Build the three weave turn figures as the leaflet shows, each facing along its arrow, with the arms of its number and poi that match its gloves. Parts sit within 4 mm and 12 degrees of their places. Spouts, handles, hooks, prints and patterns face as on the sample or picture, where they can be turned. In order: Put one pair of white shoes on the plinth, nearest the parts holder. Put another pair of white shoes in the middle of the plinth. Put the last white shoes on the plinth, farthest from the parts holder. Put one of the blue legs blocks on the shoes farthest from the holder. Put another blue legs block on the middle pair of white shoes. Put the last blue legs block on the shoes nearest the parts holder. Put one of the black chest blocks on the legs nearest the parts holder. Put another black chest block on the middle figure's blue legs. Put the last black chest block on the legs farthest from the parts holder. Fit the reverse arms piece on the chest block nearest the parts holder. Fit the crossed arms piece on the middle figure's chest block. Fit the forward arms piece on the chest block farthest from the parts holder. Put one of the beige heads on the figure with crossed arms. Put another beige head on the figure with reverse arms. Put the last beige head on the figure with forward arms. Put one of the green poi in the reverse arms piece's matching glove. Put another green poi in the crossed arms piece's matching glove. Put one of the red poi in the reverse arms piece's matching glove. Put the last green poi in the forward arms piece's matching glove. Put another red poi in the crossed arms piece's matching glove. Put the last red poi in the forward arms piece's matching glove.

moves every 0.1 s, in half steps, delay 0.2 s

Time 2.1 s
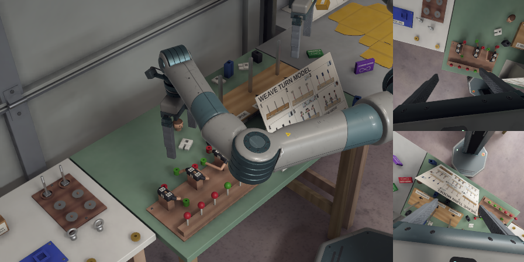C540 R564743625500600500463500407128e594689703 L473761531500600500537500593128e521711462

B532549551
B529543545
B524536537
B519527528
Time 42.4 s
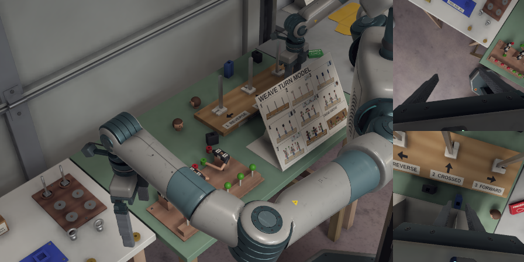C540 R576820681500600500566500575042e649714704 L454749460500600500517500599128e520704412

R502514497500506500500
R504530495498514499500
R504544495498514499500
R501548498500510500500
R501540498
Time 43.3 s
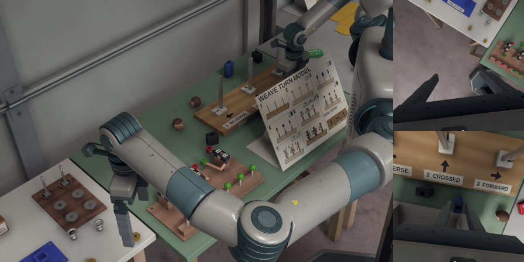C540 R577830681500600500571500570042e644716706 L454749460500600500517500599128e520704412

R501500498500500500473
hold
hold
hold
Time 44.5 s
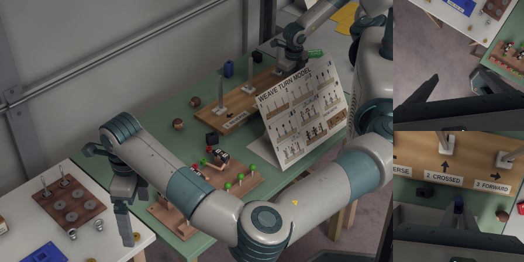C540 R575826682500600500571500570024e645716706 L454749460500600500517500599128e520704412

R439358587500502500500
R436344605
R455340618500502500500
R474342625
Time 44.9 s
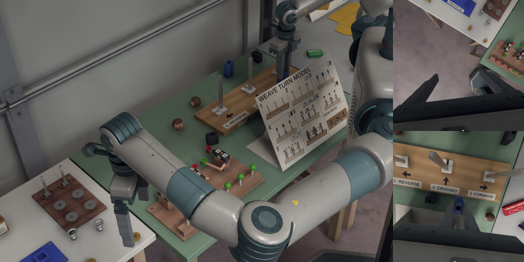C540 R566807694500600500572500570024e647715705 L454749460500600500517500599128e520704412

R500358628
R520382626500502500500
R531420612
R535456591503502500500e512504497
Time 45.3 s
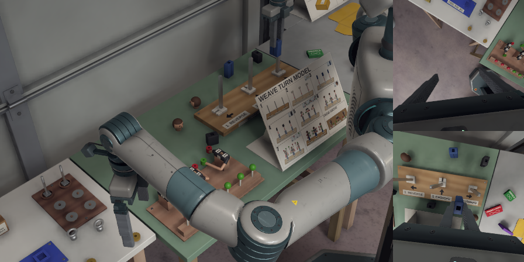C540 R564784714500600499572501569024e649714705 L454749460500600500517500599128e520704412

R529488564
R518504538 L501498498
R511510519
hold
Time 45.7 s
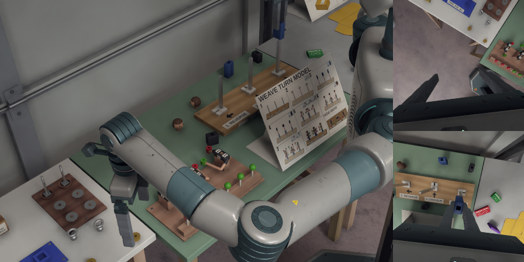C540 R568779726500600500573500569024e650714704 L454749461500600500517500599128e520704412

R503502500
hold
hold
hold
R502508497
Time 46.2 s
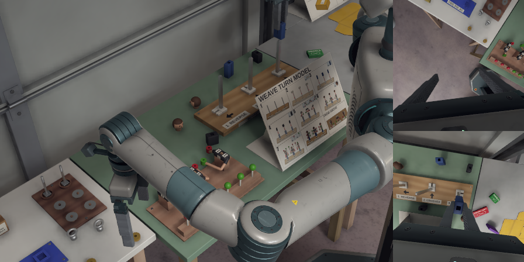C540 R569780727500600500573500569024e651714704 L454749461500600500517500599128e520704412

R501518496497500500500
R501530496
R501536498
R501552498500500500500
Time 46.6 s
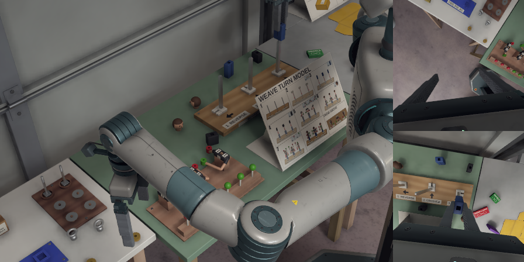C540 R568783727500600499573500568024e650714704 L454749461500600500517500599128e520704412

R501568498
R502586497
R502600497
R501606498
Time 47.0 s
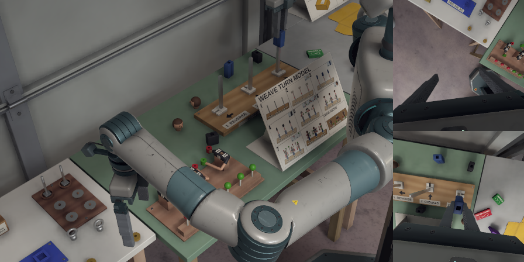C540 R568791727500600499573500568024e650714704 L454749461500600500517500599128e520704412

R501606498
R501598498
R501586498
R502570497
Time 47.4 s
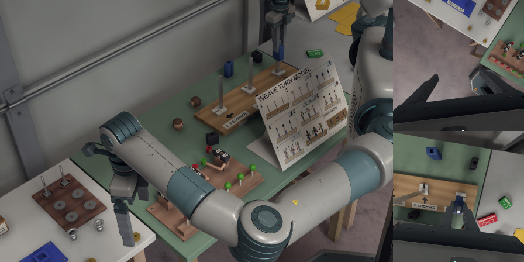C540 R569808727500600499573500568024e647715705 L454749461500600500517500599128e520704412

R502554497
R502536497
R502522497500500500512
R501510498
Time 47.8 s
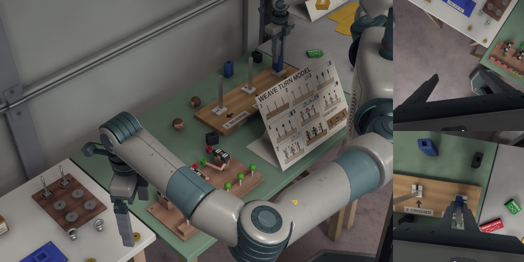C540 R569820727500600499573500568024e643716706 L454749461500600500517500599128e520704412

hold
hold
hold
hold
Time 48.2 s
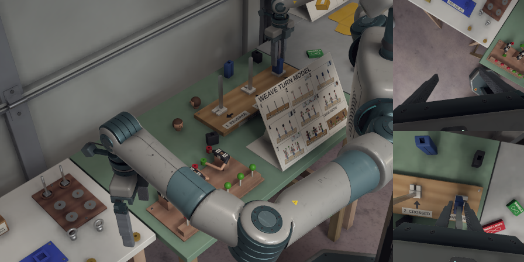C540 R569822727500600499573500568036e642717706 L454749461500600500517500599128e520704412

R501492498
R501482498
R501456498
R501426498e524496496
R501390498e532494492
R504366498e536492490
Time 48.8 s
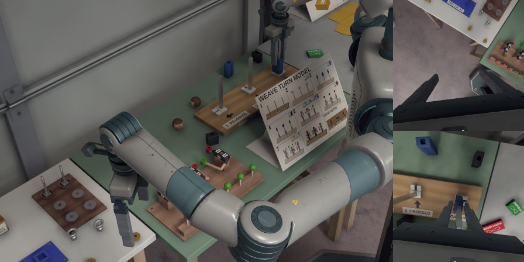C540 R569820727501600499573500568036e643716706 L454749461500600500517500599128e520704412

R507362495500502500500e533492491
R515374491500506500500e530492491
R535404485498512499500e534494489
R560436476497522498500
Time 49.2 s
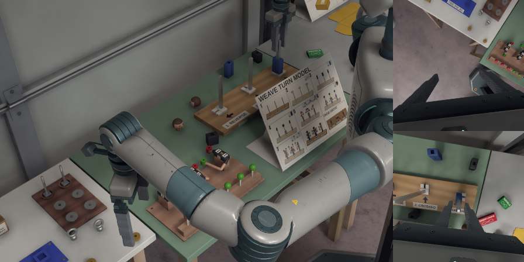C540 R569801727500600499573500568036e649715705 L454749461500600500517500599128e520704412

R594466460494534495500
R620484445494546495505
R639496432492554494500e619480444
R648506421491558495500e626484432
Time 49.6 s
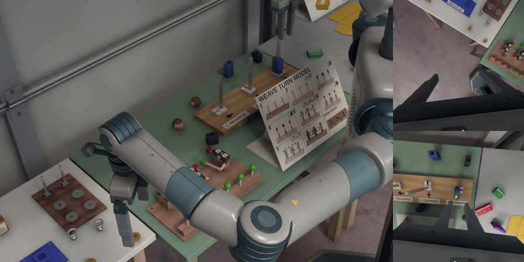C540 R578789723501600498581500559036e661712700 L453749461500600500517500599128e520704412

R645520411488560496500
R640536402488560496500
R629550393487562497500e609486415
R623560384487562497500e606492408
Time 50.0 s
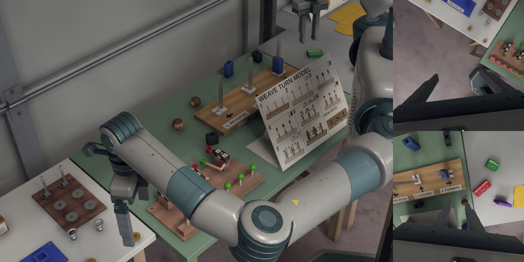C540 R598790713502600494594500535041e677710692 L454749460500600500517500599128e520704412

R615566375487562500500e601500402
R609568367487560500500e598502396
R597568362489560501500e589504395
R586570364489556501500e572478406
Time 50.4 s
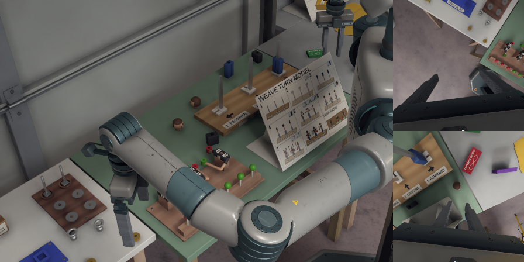C540 R619800693500599487600500498041e698708673 L454749460500600500517500599128e520704412

R572568378490548503500e540454434
R557564400492540501500e515442466
R539554432494528501500e502452488
R522544459e491470508
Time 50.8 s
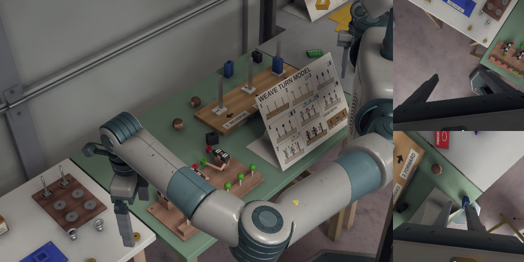C540 R633811673494598482595500468041e707703661 L454749460500600500517500599128e520704412

R513530480499508502500e486476514
R506518492e482482519
hold
hold
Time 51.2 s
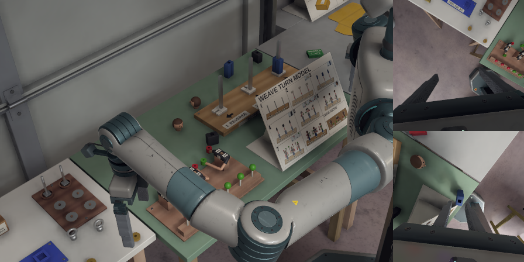C540 R636818666492598481591500459041e706699662 L454749460500600500517500599128e520704412

hold
hold
R502516497e486496517
R502534497500502500500e471494536
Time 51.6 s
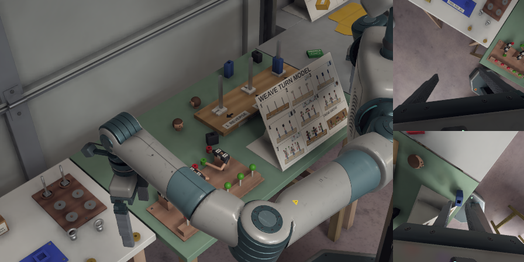C540 R636819666491598481591500459041e705698663 L454749460500600500517500599128e520704412

R502550497e459496552
R501554498e452504557
R503548500e464508545
R503536500
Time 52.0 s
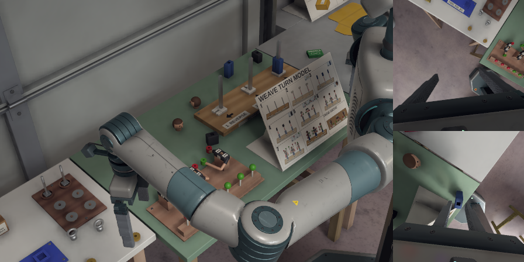C540 R636825666491598481591500458041e700698669 L454749460500600500517500599128e520704412

R503520500
hold
R501502498
R501500498500500500473
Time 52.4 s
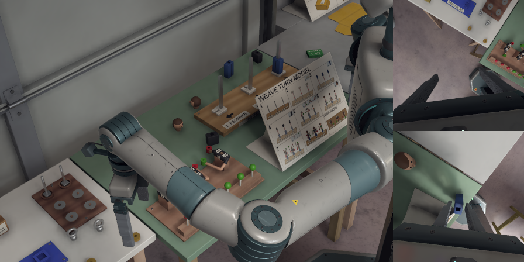C540 R637830666491598481591500458041e697699673 L454749460500600500517500599128e520704412

hold
hold
hold
hold
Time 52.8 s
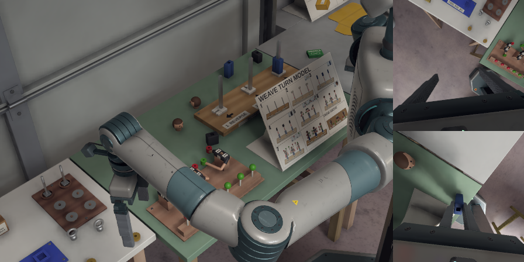C540 R636830666492598481591500458024e697699673 L454749460500600500517500599128e520704412

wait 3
R502500501
hold
hold
R502498501
R500492503
R493476512
R480456525500504500500
R460430553500506500500
R438408578500510500500e480460509
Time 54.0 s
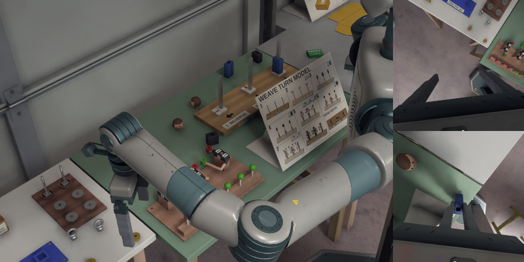C540 R635827667491598481591500458024e697697673 L454749460500600500517500599128e520704412

R414392605500512500500e472468519
R398384618499514502500e465480528
R386378621499516502500e456490539
R377376616499516502500e446498549
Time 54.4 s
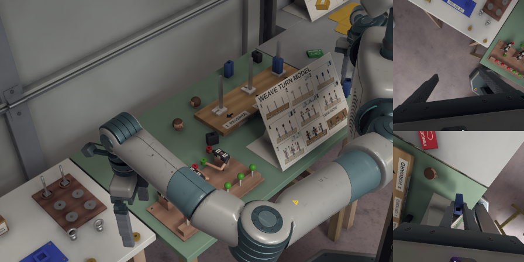C540 R624812682491598482588499453024e693692675 L454749460500600500517500599128e520704412

R369374603500518503500e440504552
R363376588502518501500e427506559
R358386569502518501500e419512563
R354398552502518501500e408516567
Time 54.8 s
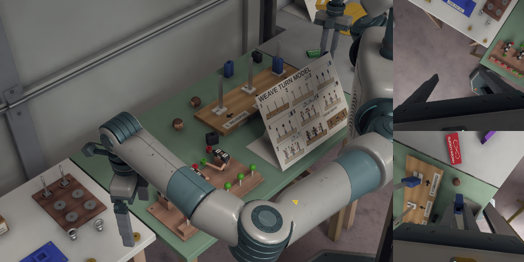C540 R605793699489598482583499445024e684691683 L454749461500600500517500599128e520704412

R346422533500518503500e397530571
R343444518499518502500e389540572
R336468500499516502500e379552572
R335484486500516500500e371562569
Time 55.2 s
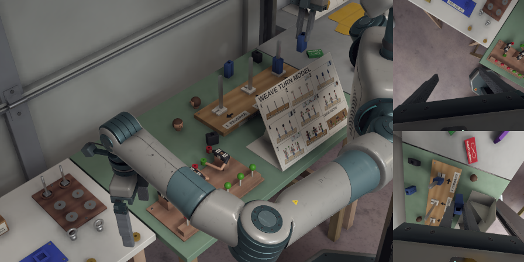C540 R581780706488598483578499437024e669695694 L454749460500600500517500599128e520704412

R332494473502516501500e363572562
R338496466502516501500e362580554
R359498465500514503500
R385500467500512503500
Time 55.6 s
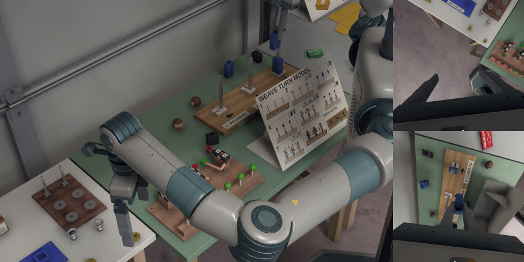C540 R555778703487598484572499431024e648705704 L453749461500600500517500599128e520704412

R422506476
R454510484
R479512491
R494510495500502500500
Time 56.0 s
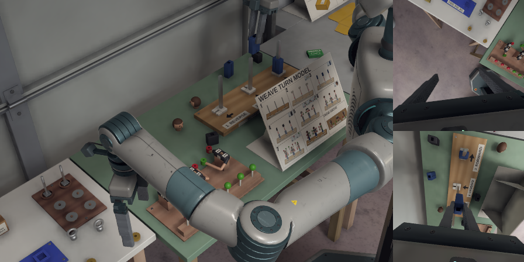C540 R540779700485598485569499428024e637712707 L453749461500600500517500599128e520704412

hold
hold
R501500498
hold
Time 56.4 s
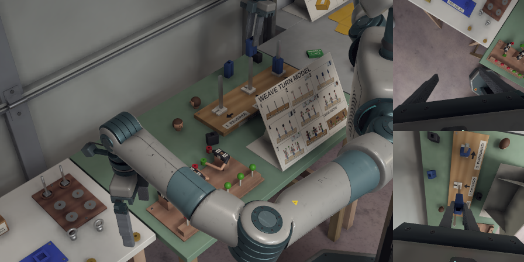C540 R538781699485598485568499427024e634714708 L454749460500600500517500599128e520704412

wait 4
R504496498
hold
hold
hold
R502508497502500501500
R502518497
R502530497
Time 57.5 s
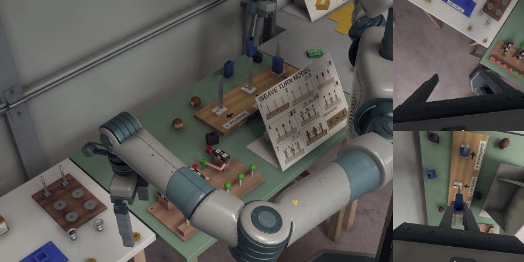C540 R539781699485598485568499427024e634714708 L454749460500600500517500599128e520704412

R501536498
R501552498
R503570500
R503590500
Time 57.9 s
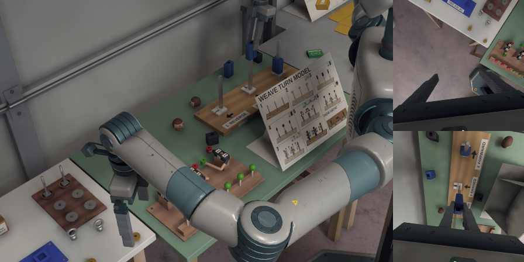C540 R538786699484598485568500427024e634714708 L454749460500600500517500599128e520704412

R503600500
R503606500
R503604500
R504598498
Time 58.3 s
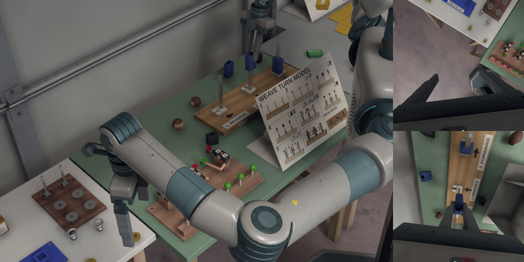C540 R538801699485598485568500427024e632717708 L454749460500600500517500599128e520704412

R504586498
R503570500
R503552500
R504536498
